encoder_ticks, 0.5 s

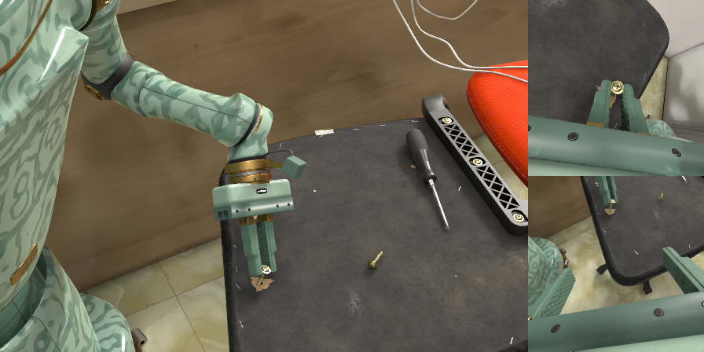R joints 52 52 -47 118 -101 66 -90, 472 -95 666, -5 82 -57, 94 23 24, 110. L joints 3 28 -6 128 77 -76 5, 437 154 572, 35 -65 -68, -63 -70 35, 14. Torso joints 80. Camera 606 -403 1300, -21 70 -69, 96 29 1
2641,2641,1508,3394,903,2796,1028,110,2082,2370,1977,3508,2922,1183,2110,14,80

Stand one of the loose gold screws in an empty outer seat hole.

2641,2641,1508,3394,903,2796,1028,110,2055,2361,2002,3495,2939,1234,2042,7,80
